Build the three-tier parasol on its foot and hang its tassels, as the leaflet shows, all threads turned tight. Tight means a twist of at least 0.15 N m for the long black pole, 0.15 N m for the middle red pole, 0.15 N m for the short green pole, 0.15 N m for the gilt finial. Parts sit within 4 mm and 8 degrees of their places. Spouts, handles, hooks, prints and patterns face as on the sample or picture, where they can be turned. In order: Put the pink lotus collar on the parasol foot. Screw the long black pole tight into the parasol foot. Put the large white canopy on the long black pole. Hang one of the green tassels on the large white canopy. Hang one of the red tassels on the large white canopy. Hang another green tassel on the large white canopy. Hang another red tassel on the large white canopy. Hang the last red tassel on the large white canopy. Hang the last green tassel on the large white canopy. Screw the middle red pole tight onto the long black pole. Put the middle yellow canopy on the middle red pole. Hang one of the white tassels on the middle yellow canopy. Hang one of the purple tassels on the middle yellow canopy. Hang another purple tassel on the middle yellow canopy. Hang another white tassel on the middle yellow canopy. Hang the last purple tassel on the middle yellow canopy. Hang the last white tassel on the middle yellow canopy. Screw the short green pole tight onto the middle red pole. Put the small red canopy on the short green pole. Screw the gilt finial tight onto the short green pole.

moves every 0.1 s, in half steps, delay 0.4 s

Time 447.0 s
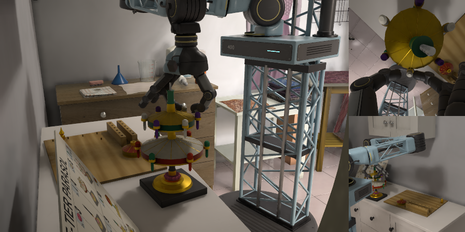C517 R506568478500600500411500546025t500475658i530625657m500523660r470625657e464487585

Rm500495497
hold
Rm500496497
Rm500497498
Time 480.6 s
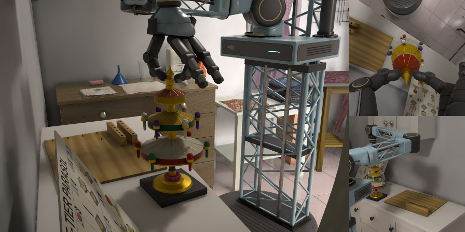C517 R496543463500600500579500439029t500473658i530624657m500525660r470624657e466490573

R500498500500416500500e499510502
R499500502500416500500e499516497
R499500502500414500500
R499500502500414500500e499506502
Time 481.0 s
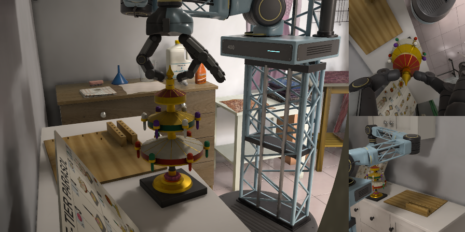C517 R496543463499600500600501503029t500473658i530624657m500525660r470624657e466492574

R499500502499416502500e499512502
R500500500499416502500e499512502
R500500500500414500500e499508502
R499500502500414500500e500506500
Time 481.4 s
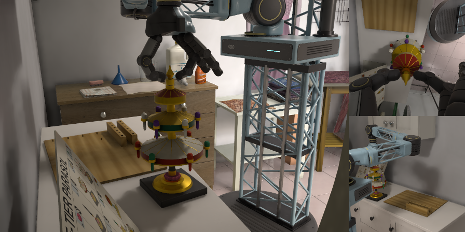C517 R496543463500600500585500553029t500473658i530624657m500525660r470624657e466494574

R497500501500414500500e500512496
R498500499499420502500
R500498500499450502500
R502502501500480500500
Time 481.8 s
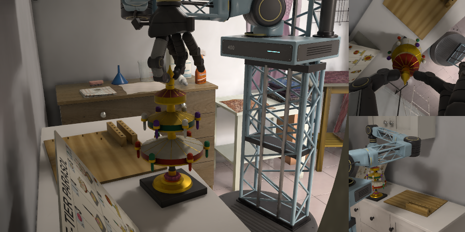C517 R496543464500600499539500592029t500473658i530624657m500525660r470624657e466495574

hold
hold
hold
R500498500500502500500t500503500m500497500
